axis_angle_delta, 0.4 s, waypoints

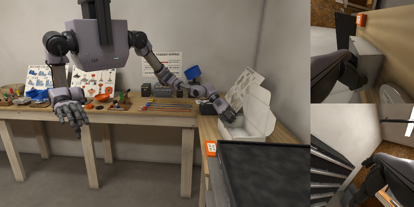R 475 -277 239, 71 -2 -70, 70 3 71, 96, tips 15 -12 123, 26 105 124, 5 106 125, -16 106 122, -40 102 103. L 524 522 53, 49 50 -71, -72 70 0, 12, tips 15 -34 123, 22 -60 125, 5 -60 125, -12 -59 122, -30 -57 110. Base. Camera 1084 -409 535, -76 55 -35, 59 81 -2

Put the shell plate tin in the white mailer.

right position: 0.0 0.0 0.0; thumb: 0.0 0.0 0.0; index: 0.0 0.0 0.0; middle: 0.0 0.0 0.0; ring: 0.0 0.0 0.0; little: 0.0 0.0 0.0
left position: 0.0 0.0 0.0; gripper: 2.0; thumb: 0.0 0.4 0.1; index: 0.0 -0.4 0.0; middle: 0.0 -0.5 0.0; ring: -0.1 -0.6 0.0; little: -0.2 -0.9 0.0
base: 0.0 0.0 0.0
